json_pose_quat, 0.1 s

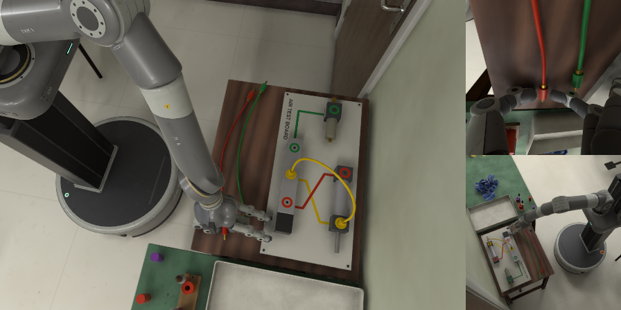R 629 -222 9, 21 -25 -95, 97 20 16, 22, tips 0 -24 158, 30 124 157, 0 22 160, -30 125 157. Camera 714 -340 1008, -11 33 -94, 97 23 -3
{"arm": {"position": [0.629, -0.222, 0.009], "rotation": [0.160, 0.633, 0.757, -0.029], "gripper": 0.022, "thumb": [0.000, -0.024, 0.158], "index": [0.030, 0.124, 0.157], "middle": [0.000, 0.022, 0.160], "ring": [-0.030, 0.125, 0.157]}}

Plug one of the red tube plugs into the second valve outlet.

{"arm": {"position": [0.629, -0.222, 0.008], "gripper": 0.017, "thumb": [0.000, -0.020, 0.158], "index": [0.030, 0.125, 0.157], "middle": [0.000, 0.018, 0.160], "ring": [-0.030, 0.124, 0.156]}}
